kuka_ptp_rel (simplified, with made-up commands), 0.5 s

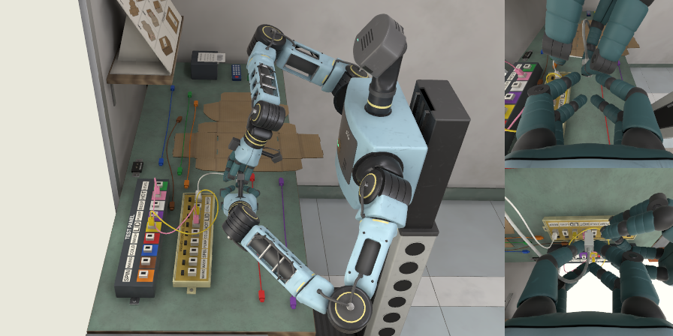R joints 113 15 -97 112 87 -82 8, 418 30 216, 39 2 -92, 0 100 2, 6, tips 18 -11 131, 19 12 131, -19 6 129, -19 -5 129. L joints 27 56 -33 121 111 -59 36, 399 65 186, 0 -90 -43, -100 1 -1, 20, tips 19 16 130, 19 -19 131, -19 -10 128, -19 10 128. Torso joints 685. Base. Camera 427 1132 1173, -4 -77 -64, -100 3 4

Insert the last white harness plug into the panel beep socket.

R: PTP_REL {A1 -1.70, A2 6.22, A3 -2.00, A4 -3.80, A5 -2.10, A6 1.95, A7 -9.25}
R: GRIP(0.0)
R: SET_thumb({thumb_x 0.0, thumb_y 18.0, thumb_z -16.1})
R: SET_index({index_x 0.0, index_y -24.0, index_z -27.0})
R: SET_middle({middle_x 0.0, middle_y -23.1, middle_z -26.7})
R: SET_ring({ring_x 0.0, ring_y 24.2, ring_z -26.1})
L: PTP_REL {A1 6.90, A2 6.15, A3 1.83, A4 4.03, A5 -7.69, A6 -12.80, A7 -14.96}
L: GRIP(27.8)
L: SET_thumb({thumb_x 0.0, thumb_y 1.1, thumb_z 0.8})
L: SET_index({index_x 0.0, index_y -0.1, index_z 0.8})
L: SET_middle({middle_x 0.0, middle_y -5.1, middle_z 1.4})
L: SET_ring({ring_x 0.0, ring_y 5.5, ring_z 1.9})
